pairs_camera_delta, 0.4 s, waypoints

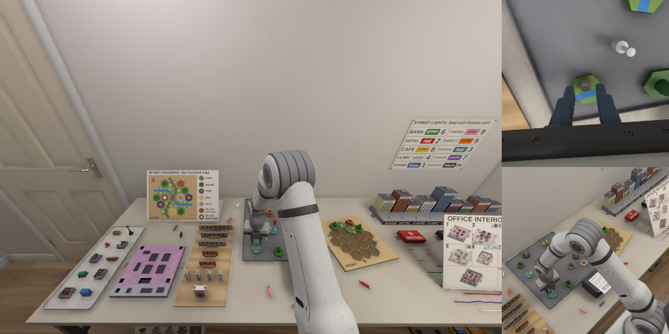R 26 364 812, 0 87 50, 99 7 -12, 27. Base. Camera 770, 0 -87 -50

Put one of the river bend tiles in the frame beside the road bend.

position x=+0 y=+17 z=+11 rotation rx=-0.1 ry=+0.0 rz=-0.1 | base forward=+0 left=+0 turn_left=+0.0
